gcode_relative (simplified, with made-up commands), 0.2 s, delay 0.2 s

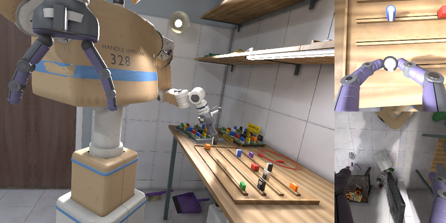R 241 -342 1139, 0 0 -100, 77 64 0, 126, tips 0 -74 146, 0 74 147. L 296 430 904, 41 32 -85, 62 -79 0, 19, tips 0 18 146, 0 -18 146. Base. Camera 546 -554 1204, -47 86 -19, 86 49 11

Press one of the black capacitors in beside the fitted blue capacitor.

T1 G91 G1 X-0.2 Y-0.5 Z-0.1
T2 G91 G1 X-17.9 Y45.0 Z3.9 A0.0 B0.1 C1.3 S4.4
